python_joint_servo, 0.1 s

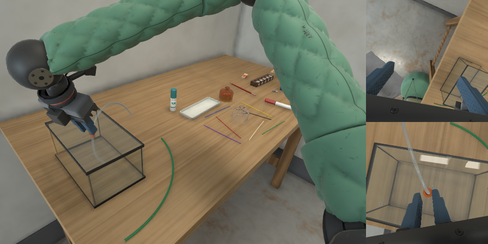R joints -47 145 55 116 103 -89 144, 689 -189 142, 10 -40 -91, -97 -24 0, 19. L joints 125 21 -105 72 121 -98 49, 864 51 359, 0 0 -100, 0 -100 0, 110. Torso joints 447. Camera 226 69 486, 46 -70 -54, -81 -58 6
right.servo_j([-0.827, 2.532, 0.957, 2.025, 1.805, -1.554, 2.517])
right.gripper.move(0.019)
left.servo_j([2.177, 0.359, -1.831, 1.253, 2.105, -1.715, 0.858])
left.gripper.move(0.110)
torso.move(0.447)

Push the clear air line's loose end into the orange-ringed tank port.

right.gripper.move(0.020)
